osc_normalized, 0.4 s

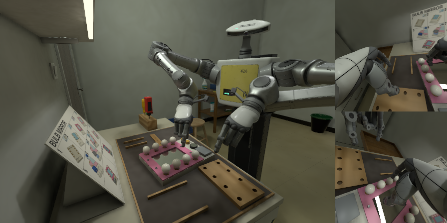R 595 43 127, 8 4 -100, 84 53 9, 42, tips 12 10 134, 16 91 135, 7 47 80, -11 43 71. L 587 204 165, 22 -29 -93, -96 -24 -16, 46, tips 12 -8 134, 16 -94 136, 7 -47 80, -11 -43 71. Base. Camera 1000 444 426, -59 -75 -29, -77 63 -5

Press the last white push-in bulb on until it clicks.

[0.059, -0.566, 0.036, 0.000, 0.000, 0.000, 0.11, 0.000, 0.000, 0.000, 0.000, 0.000, 0.000, 0.000, 0.000, 0.000, 0.000, 0.000, 0.000, 0.001, -0.003, 0.000, 0.000, 0.000, 0.000, 0.12, 0.000, 0.000, 0.000, 0.000, 0.000, 0.000, 0.000, 0.000, 0.000, 0.000, 0.000, 0.000, 0.000, 0.000, 0.000]
